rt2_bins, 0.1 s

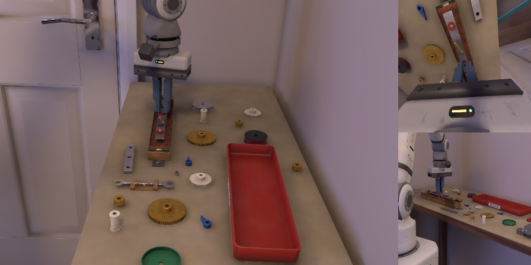R 534 143 61, 0 0 -100, -90 44 0, 7. Base. Camera 367 -687 444, 26 85 -47, 96 -27 5

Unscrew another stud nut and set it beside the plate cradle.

0 128 128 128 128 127 140 255 128 128 128
